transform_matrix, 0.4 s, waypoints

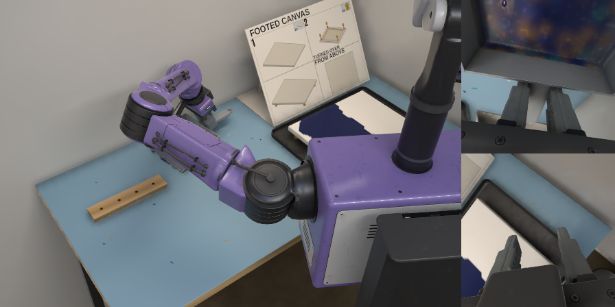R 568 -294 171, 54 0 -84, -17 -98 -10, 48. L 608 336 45, 23 -28 -93, 78 63 0, 25. Base. Camera -577 367 1005, 74 -6 -68, -9 -100 -1
right matrix: 0.822 -0.168 0.543 0.568 -0.198 -0.980 -0.003 -0.294 0.533 -0.105 -0.839 0.171; gripper: 0.048
left matrix: -0.584 0.779 0.227 0.608 0.726 0.627 -0.283 0.336 -0.363 -0.001 -0.932 0.045; gripper: 0.025
base: 0.000 0.000 0.000

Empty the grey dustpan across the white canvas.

right matrix: 0.823 -0.168 0.543 0.569 -0.198 -0.980 -0.003 -0.294 0.533 -0.105 -0.840 0.171
left matrix: -0.583 0.780 0.227 0.608 0.727 0.626 -0.283 0.336 -0.362 0.000 -0.932 0.044; gripper: 0.050
